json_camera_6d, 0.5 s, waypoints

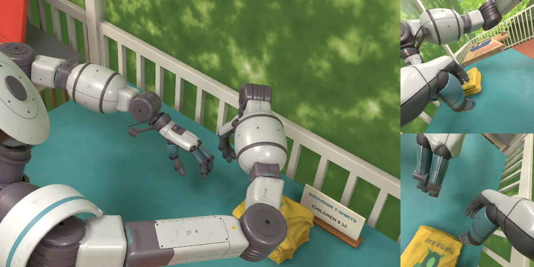R 126 80 1786, 26 87 41, -67 -15 73, 57, tips 21 19 153, 30 97 155, 5 97 154. L -24 119 1727, 25 87 42, -86 0 51, 57, tips 21 -19 153, 30 -97 155, 6 -97 155. Base. Camera 1414, 6 -75 -66
{"right": {"position": [0.126, 0.080, 1.786], "rotation": [-0.698, 0.462, -0.547, -0.669, -0.149, 0.728], "gripper": 0.057, "thumb": [0.021, 0.019, 0.153], "index": [0.030, 0.097, 0.155], "middle": [0.005, 0.097, 0.154]}, "left": {"position": [-0.024, 0.119, 1.727], "rotation": [-0.445, 0.493, -0.748, -0.860, 0.000, 0.511], "gripper": 0.057, "thumb": [0.021, -0.019, 0.153], "index": [0.030, -0.097, 0.155], "middle": [0.006, -0.097, 0.155]}, "base": [0.000, 0.000, 0.000]}

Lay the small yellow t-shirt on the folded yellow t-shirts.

{"right": {"position": [0.123, 0.074, 1.780], "rotation": [-0.703, 0.460, -0.543, -0.673, -0.182, 0.717], "gripper": 0.059, "thumb": [0.021, 0.018, 0.153], "index": [0.030, 0.098, 0.155], "middle": [0.005, 0.098, 0.154]}, "left": {"position": [-0.033, 0.112, 1.723], "rotation": [-0.431, 0.489, -0.758, -0.875, -0.022, 0.483], "gripper": 0.059, "thumb": [0.021, -0.018, 0.153], "index": [0.030, -0.098, 0.155], "middle": [0.006, -0.098, 0.155]}, "base": [0.000, 0.000, 0.000]}
